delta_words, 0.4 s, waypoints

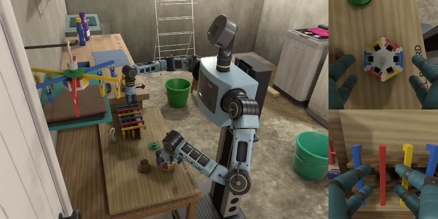R -194 832 1344, 0 100 0, 29 0 -96, 35, tips 19 -25 131, 19 26 131, -19 25 131, -19 -25 131. L 33 888 912, -5 91 42, 99 0 12, 84, tips 19 50 131, 19 -50 131, -19 -50 131, -19 51 131. Base. Camera 1750, 1 54 84, 100 -1 0

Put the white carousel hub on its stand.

R open 1t500500500i500500500m500500500r500500500 L left 2 down 36 away 17 tipaway 0 close 15t500492500i500508500m500508500r500492500 B500500500
